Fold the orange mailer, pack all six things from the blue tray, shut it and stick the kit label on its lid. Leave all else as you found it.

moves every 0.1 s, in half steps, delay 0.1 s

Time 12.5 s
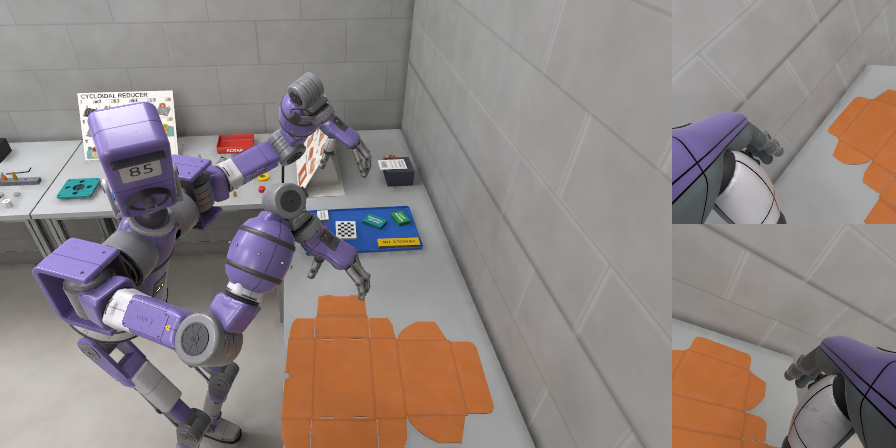C539 R504678426500600500595500468096t515488623i521606624m504606625r487607622e445675385 L508663515500600500405500532096t515512623i521394624m504394625r487393622e465674564

E632553
E643557
E641557
E623550
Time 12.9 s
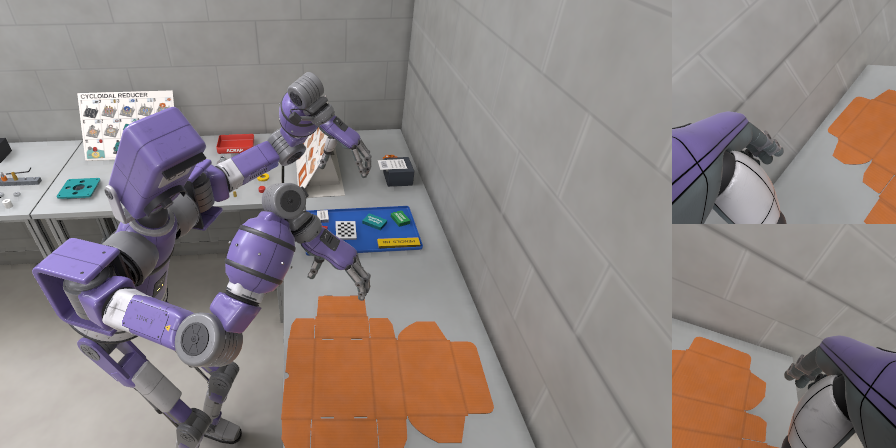C539 R504678426500600500595500468096t515488623i521606624m504606625r487607622e445675385 L508663514500600500405500532096t515512623i521394624m504394625r487393622e465674564

E592537
E555522
hold
hold
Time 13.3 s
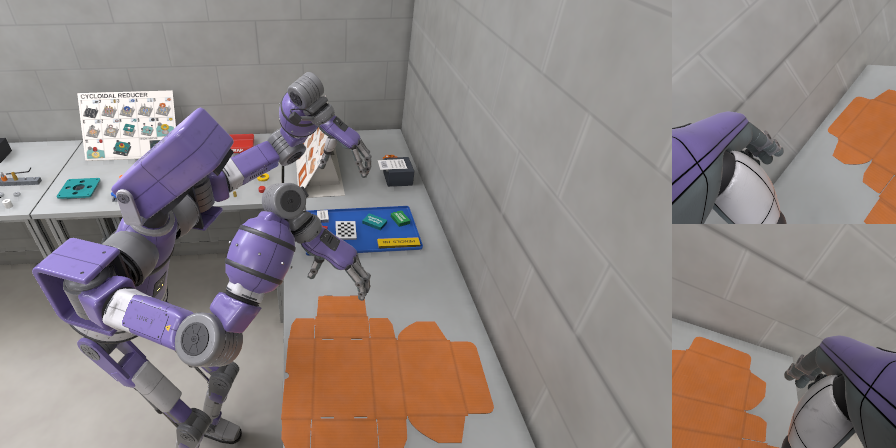C539 R504678426500600500595500468096t515488623i521606624m504606625r487607622e445675385 L508663515500600500405500532096t515512623i521394624m504394625r487393622e465674564

hold
hold
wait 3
Lt500504499i500495498m500498499
Lt498512494i500487493m500491495r500495497
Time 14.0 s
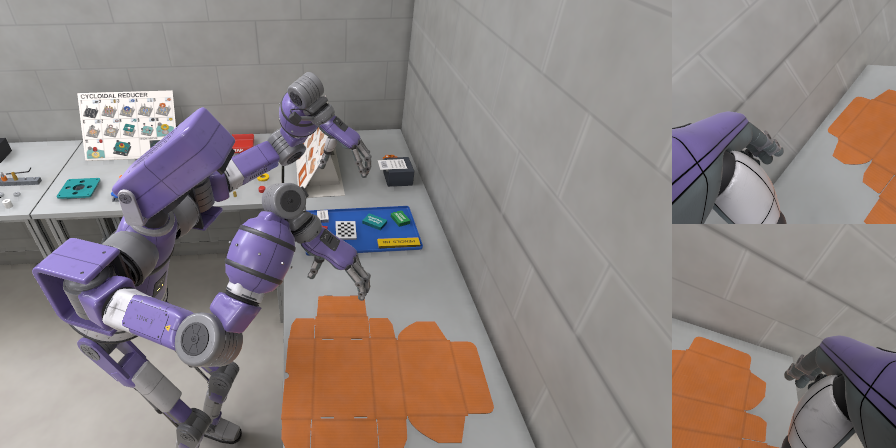C539 R504678426500600500595500468096t515488623i521606624m504606625r487607622e445675385 L508663514500600500405500532096t515513623i521394624m504393625r487393622e465674564

Lt501519489i500481488m500485491r500486492
Lt502519486i500482486m500484488r500483489
Lt500513489i500487489m500484488r500483487
Lt500507493i500493492m500489491
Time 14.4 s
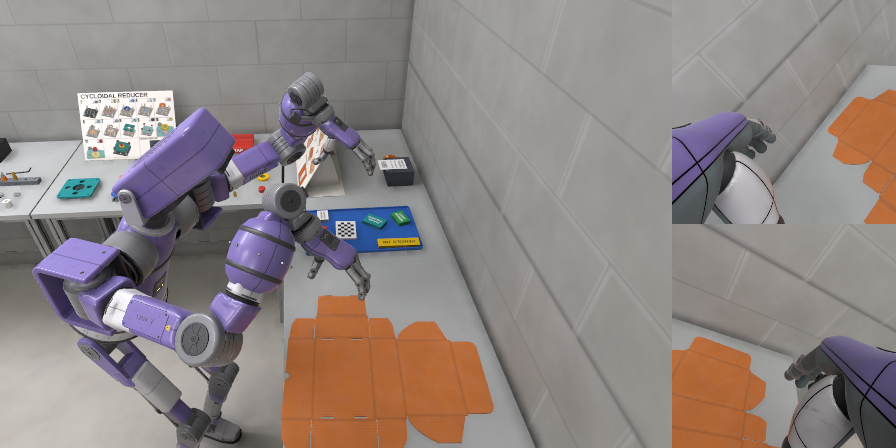C539 R504678426500600500595500468096t515488623i521606624m504606625r487607622e445675385 L508663514500600500405500532096t516534610i521374611m504376613r487376611e465674564

Lt497503497r500493494
Lt499501498r500496497
Lt500501499
Rr500498500
Ri501500500m501500500r500475500 Lt501500500
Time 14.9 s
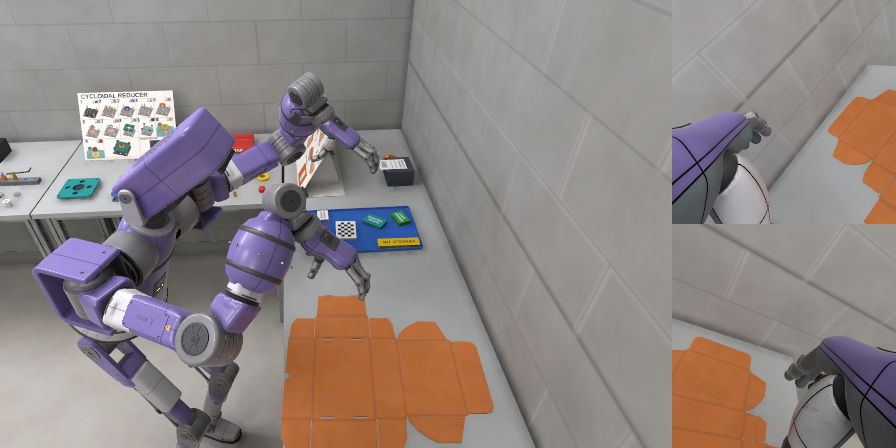C539 R504678426500600500595500468096t515488623i521606624m504606625r487607622e445675385 L508663514500600500405500532096t514536606i521371607m504369608r487369605e465674564

Ri502500500m502500500r501445484
Rr502440459
Ri502500500r503460446
Rr502487463
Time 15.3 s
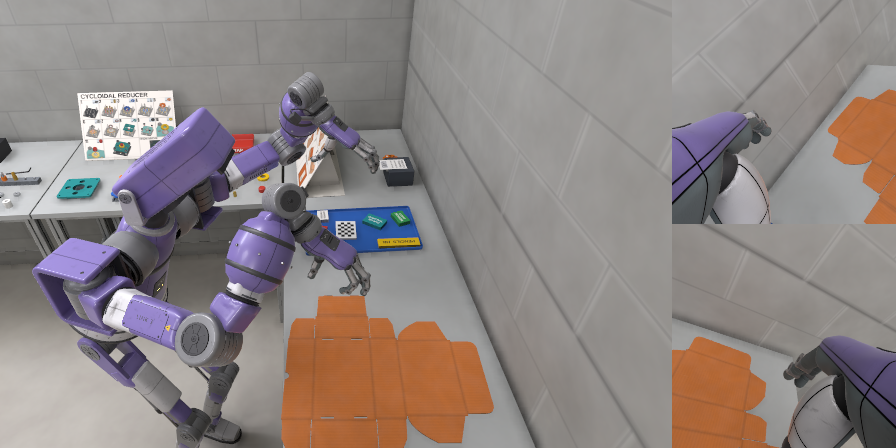C539 R504678426500600500595500468096t515488623i523605624m506606625r489546595e445675385 L508663514500600500405500532096t515536606i521371607m504369608r487369605e465674564

Rr501498483
Rr500500495
R502506496 L502508500500502500500
R506530481500496502500r500500498e485506473 L510534499502514502500e482510522
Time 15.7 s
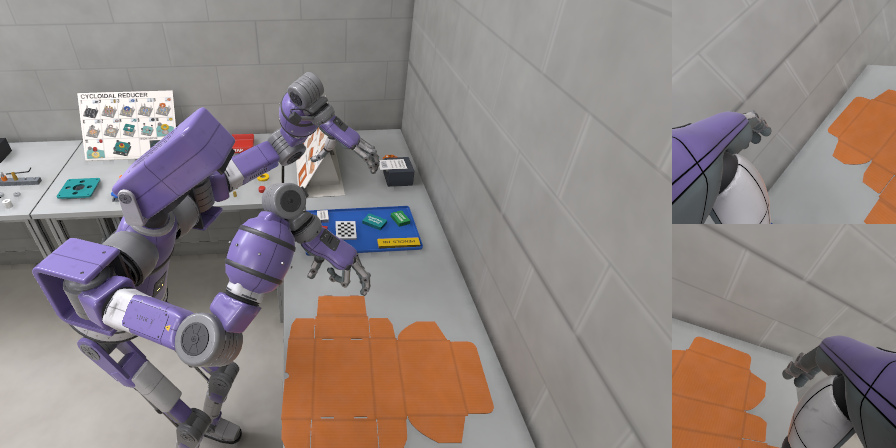C539 R504678426500600500595500468096t515488623i524605624m506606625r490540567e445676385 L508664514500600500405500532096t515536606i521371607m504369608r487369605e465674564

R513558463500492502500e469510447 L520566500504526504500e471522535
R517586442500490504500e455514428 L530600499506538503500e465536535
R520602430502488504500e451532430 L534620499507546505500
R521606428503486506500e457550444 L536626501507548505500
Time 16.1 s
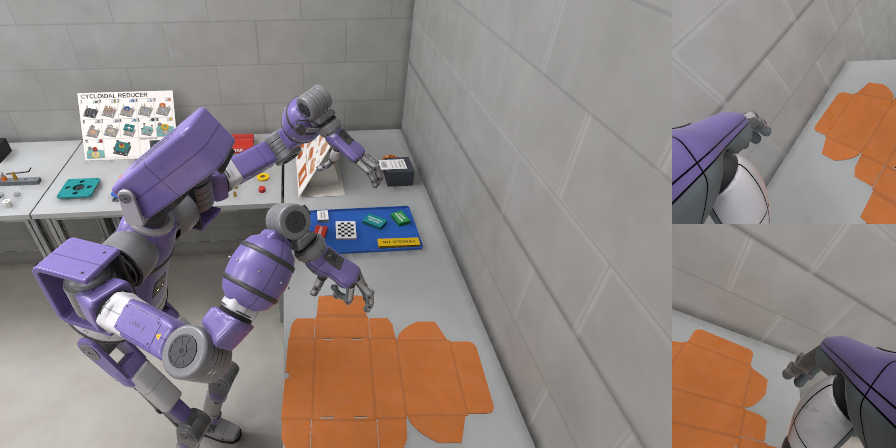C539 R506692417498600500596502474096t515488623i524605624m506606625r490540566e437679373 L512679514498600504414496551096t515536606i521371607m504369608r487369605e459681570

R522602432502488504500e464554459 L534618501507546505500
R522600434500488504500e467560471 L534618499507544505500
R520602432500488504500e470560477 L534620499507544505500e501540494
R522606430500488504500 L534622499506546503500
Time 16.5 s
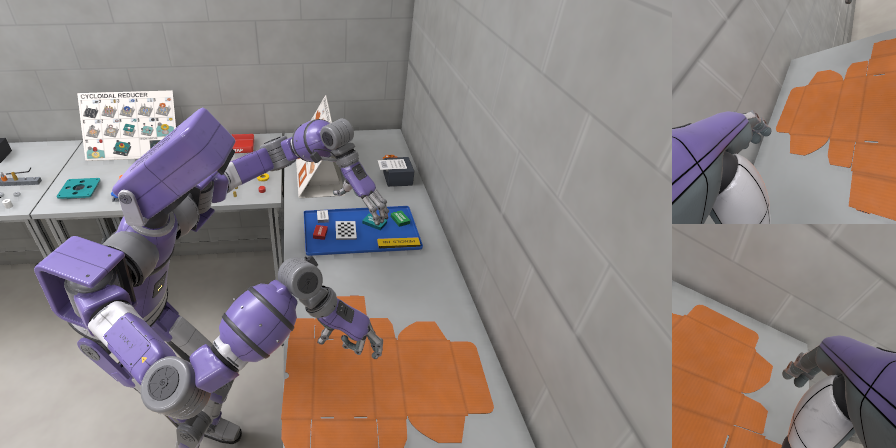C539 R510713403494600501598506483096t515488623i524605624m506606625r490540566e430691366 L519704515496599510435490576096t515536606i521371607m504369608r487369605e458688571

R521608428500488504500 L536626501506548503500
R521606428500486504500 L536624501508548503500
R520600432500488504500 L534618499509546505500
R520598434500488504500 L532616499509546505500
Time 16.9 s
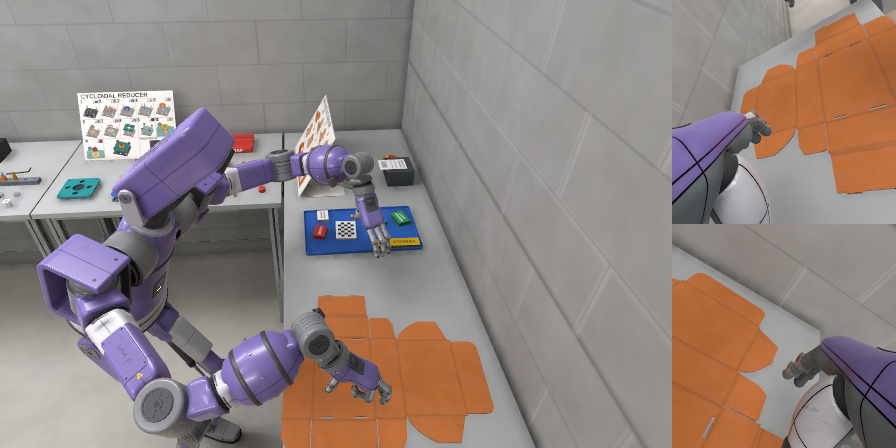C539 R515735388490600500599510492096t515488623i524605624m506606625r490540566e426700365 L526730515497599516464484592096t515536606i521371607m504369608r487369605e462697565

R518594438500488504500 L532616499506544503500
R515578450500490502500 L528604499506540503500
R511554465500494500500 L522582500506532501500
R506528481 L512546499504520500500
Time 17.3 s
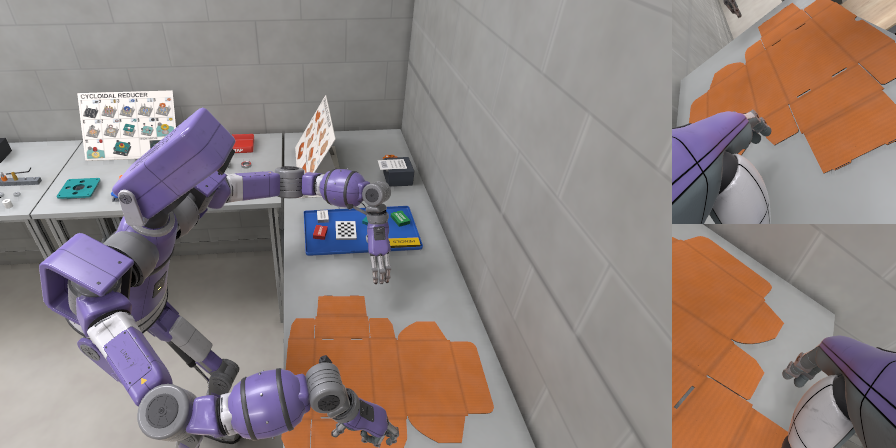C539 R518752377488599500599512500096t515488623i524605624m506606625r490540566e426706367 L533752515498598521494479598096t515536606i521371607m504369608r487369605e468705554

L504518500
hold
R498498500500500500500
R500500500
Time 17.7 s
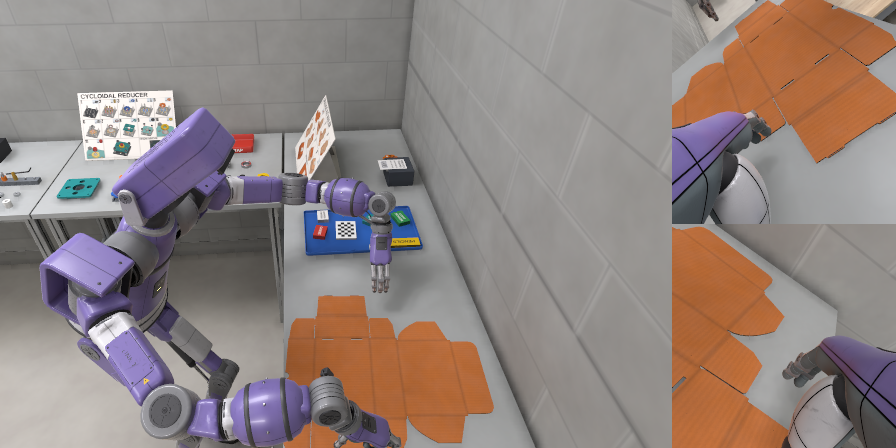C539 R518754375488599500599512501096t515488623i524605624m506606625r490540566e426706367 L534756515500597522500478597096t515536606i521371607m504369608r487369605e469706553

hold
R500504502 L502504500
R498520502 L502520498
R498538502 L500538496
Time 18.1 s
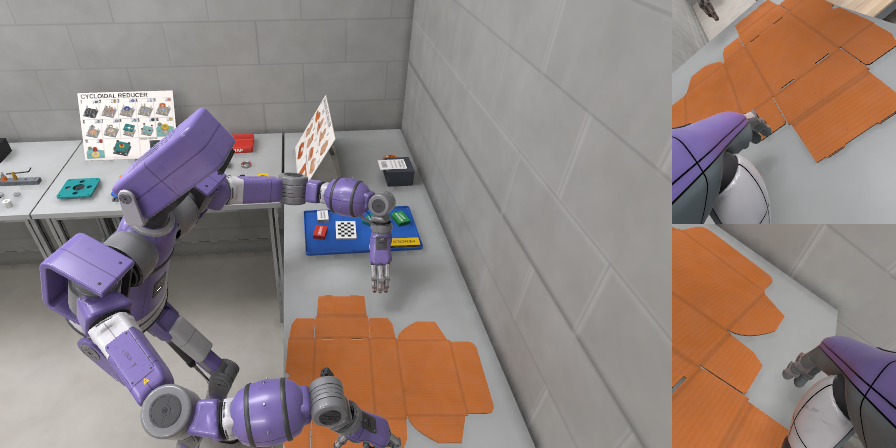C539 R518755375488599500599512501096t515488623i524605624m506606625r490540566e426707367 L534757515500597522499478597096t515536606i521371607m504369608r487369605e469706552

R498554502e499516506 L499552494e499512492
R498556502 L501554494
R496552504 L500552496
R496544504500502500500 L498544498
